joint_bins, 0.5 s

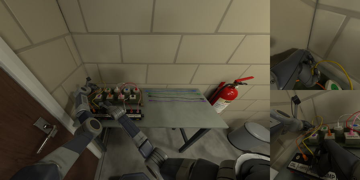R joints -40 33 1 65 2 -37 61, 558 229 59, 8 78 -62, 100 -9 1, 6, tips 18 31 106, 19 62 108, 7 43 72, -10 40 62, -22 39 58. L joints -1 57 43 38 4 -36 18, 800 287 84, 56 -55 -62, -71 -71 -1, 6, tips 18 -31 106, 19 -62 107, 7 -43 72, -9 -40 62, -21 -39 56. Torso joints 605. Base. Camera 120 -5 624, 75 -6 -66, -8 -100 0

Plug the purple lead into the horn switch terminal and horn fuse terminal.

135 126 128 160 136 97 120 28 128 128 127 127 127 128 128 129 129 128 128 130 128 128 128 125 126 127 161 125 99 134 26 128 127 128 128 129 128 127 128 128 127 128 128 128 128 130 128 128 128 128
